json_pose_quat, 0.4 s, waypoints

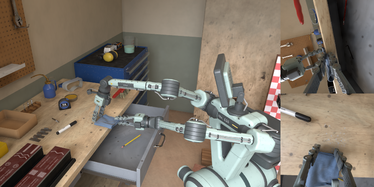R 648 -467 177, 19 -25 -95, -79 -61 0, 50. L 544 -412 155, 70 -71 -12, -8 9 -99, 11. Camera 979 731 926, -40 -80 -44, -89 45 0
{"right": {"position": [0.648, -0.467, 0.177], "rotation": [0.069, 0.885, -0.437, 0.143], "gripper": 0.050}, "left": {"position": [0.544, -0.412, 0.155], "rotation": [0.252, -0.282, 0.693, -0.614], "gripper": 0.011}}

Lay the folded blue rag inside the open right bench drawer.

{"left": {"position": [0.542, -0.410, 0.158], "gripper": 0.005}}
